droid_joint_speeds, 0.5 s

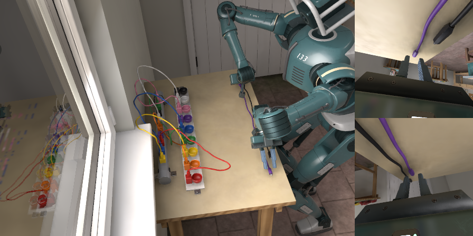R joints 104 27 -135 130 -96 97 11, 291 -271 33, 0 -71 -70, 100 0 -1, 24. L joints 102 33 -133 132 -101 101 10, 289 286 34, 0 71 -71, -100 0 -1, 24. Torso joints 295. Base. Camera 601 1213 1182, 1 -74 -67, -99 9 -11

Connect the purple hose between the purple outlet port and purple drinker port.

[-0.06, -0.02, -0.02, -0.06, -0.05, -0.03, 0.00, 0.79, -0.08, -0.03, -0.04, -0.06, -0.07, -0.04, 0.02, 0.79, 0.000, 0.000, 0.000, 0.000]
